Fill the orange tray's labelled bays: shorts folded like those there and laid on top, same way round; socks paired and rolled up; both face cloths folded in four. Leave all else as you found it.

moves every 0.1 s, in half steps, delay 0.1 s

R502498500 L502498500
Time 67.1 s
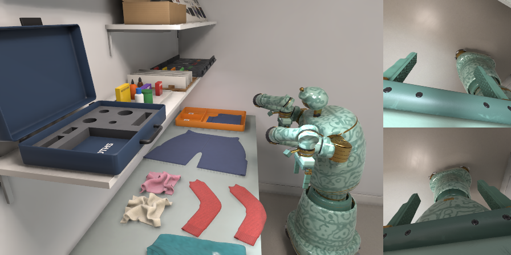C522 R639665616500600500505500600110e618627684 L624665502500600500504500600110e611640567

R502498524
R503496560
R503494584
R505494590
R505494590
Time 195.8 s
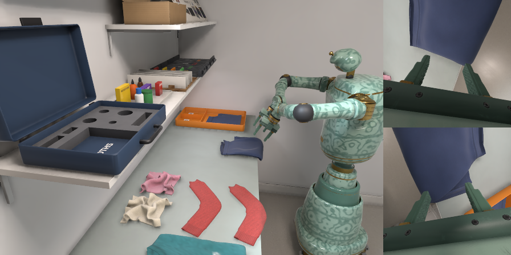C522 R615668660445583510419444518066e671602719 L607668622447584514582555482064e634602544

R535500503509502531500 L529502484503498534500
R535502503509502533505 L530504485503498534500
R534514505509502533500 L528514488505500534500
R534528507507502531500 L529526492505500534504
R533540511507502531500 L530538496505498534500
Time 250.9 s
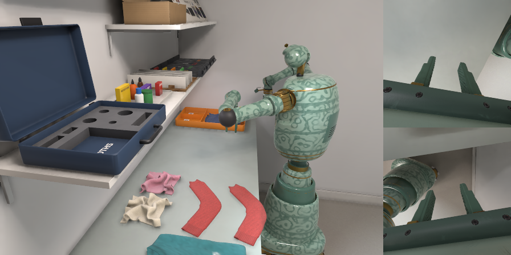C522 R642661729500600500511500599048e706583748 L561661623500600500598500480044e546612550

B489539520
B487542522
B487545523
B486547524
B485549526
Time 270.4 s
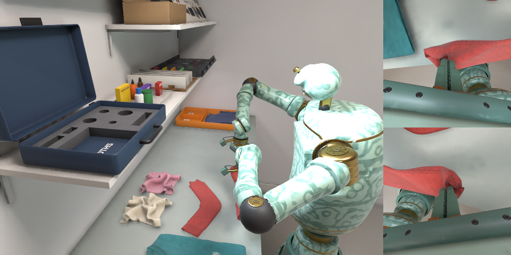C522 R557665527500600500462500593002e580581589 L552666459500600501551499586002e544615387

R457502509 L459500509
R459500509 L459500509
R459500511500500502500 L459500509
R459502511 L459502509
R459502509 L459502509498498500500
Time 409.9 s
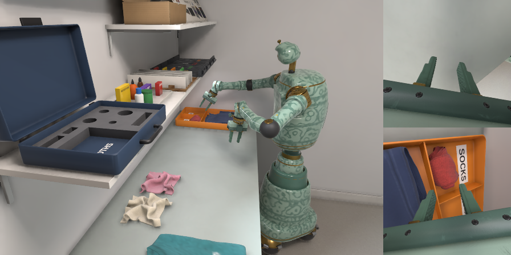C522 R527666756446584506416446509045e623625782 L563673619481598502597519515040e595624549

R519498426500486513500 L443508547504520528500
R506512426499488512497 L443508547502522529500
R498520424497490511500 L443508547502522529500
R497520422497490511500 L443508547502522529500
R499520423499490510500 L446506547502520529500
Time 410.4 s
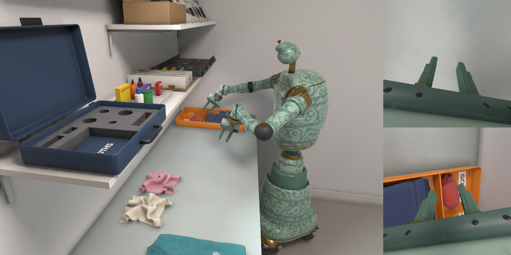C522 R529667738437578500422437500042e623629780 L549675630461592509592539499037e592631556

R500520425499490512497 L446506547504520528500
R500522425499490512500e485524472 L444506548504522528500
R499520423499488512500 L446506547502522529500
R499520423497488511500 L446506547503522530500
R499522423497490511497 L446504547505522529500
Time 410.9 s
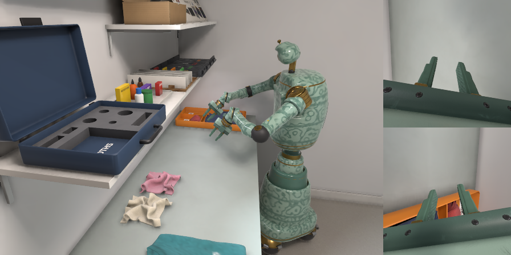C522 R528673715429570492430429492039e618638770 L533677644441578521576562482037e591638565

R500520425499490512500 L449504548504520528500
R500518429499490512500 L451504545503520526500
R501510456 L470502528502512517500
L490500510
hold
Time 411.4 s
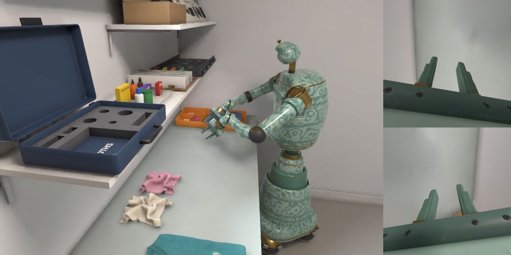C522 R528678699425564486437423488036e615644763 L522678654431565532559576473037e589640570

hold
hold
B500503500
B500508499
B499513499
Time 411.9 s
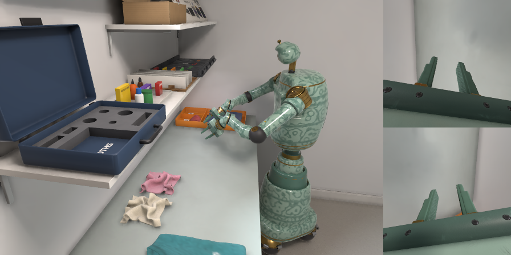C522 R528678699425564486437423489036e615644762 L522678654431565532559576473037e590641570

B499518499
L502498499 B499524498
B499530497
L501500497500502500500 B499535497
L501498497 B499539497
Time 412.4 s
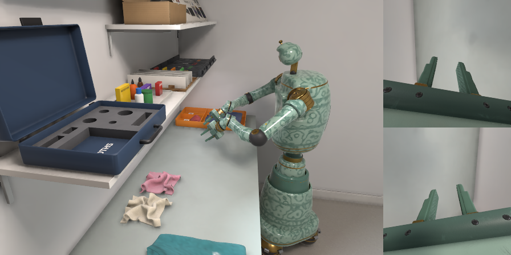C522 R527678689425564486437423489036e615644752 L521678644431565533559576473037e588641559

B498543497
B498548496
B498552496
B498555496
B498558496
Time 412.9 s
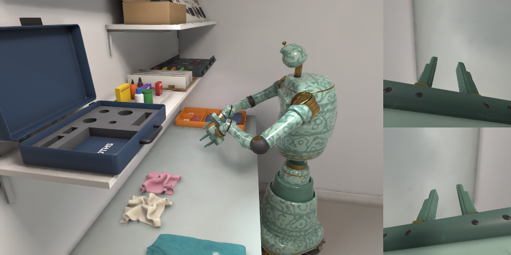C522 R525678667424564487437423490036e614644728 L519678622432565534558576471037e584640536

B498560495
B498561495
B498563495
B498565495
B498565495
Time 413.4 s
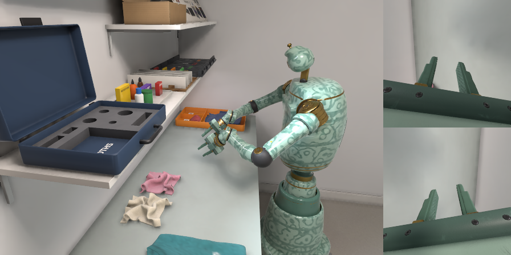C522 R523678637424564489436423491036e612644697 L515678593432565535557576470037e579640505

B498565495
B498564495
B498562495
B498561495
B498559495
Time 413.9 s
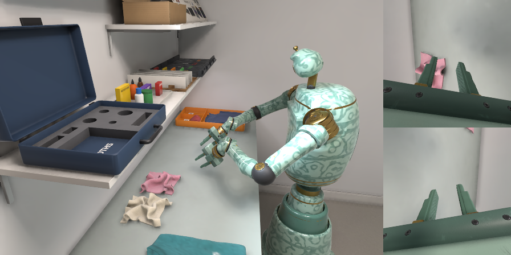C522 R519678605424564490436423492036e610644664 L511678561433565537557576469037e573640473

B498557496
B498554496
B498550496
B498546496
B498543497
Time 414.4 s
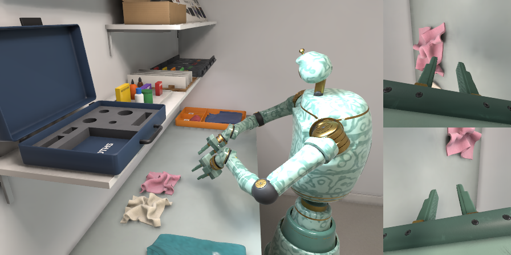C522 R515678576424564492436423493036e607644630 L506678531434565538556576468037e566640440

B499538497
B499533497
B499528498
B499523498
B499517499
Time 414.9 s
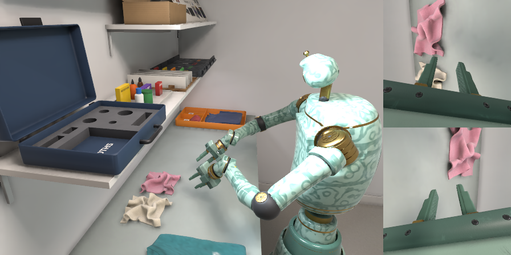C522 R512678559424564492436423494036e605644614 L503678515434565539556576468037e563640424

L501500502 B500511499
B500506500
hold
hold
hold
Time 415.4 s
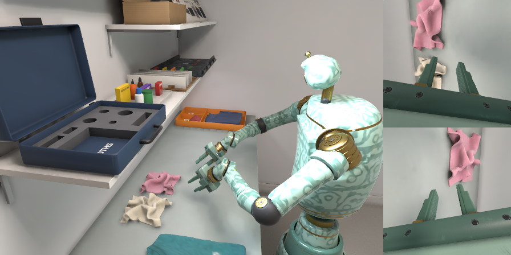C522 R512678555424564493436423494036e604644611 L502678511434565539556576468037e562640421

hold
E504501
E521507
E548517
E573527
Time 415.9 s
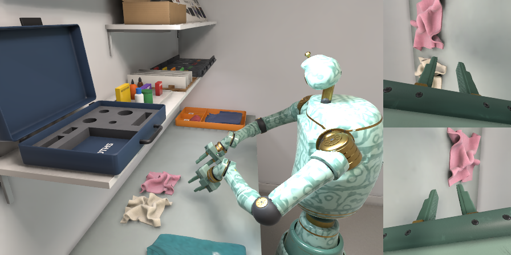C522 R512678555424564492436423494036e604644611 L502678511434565539556576468037e562640421

E581530
E565524
hold
hold
hold
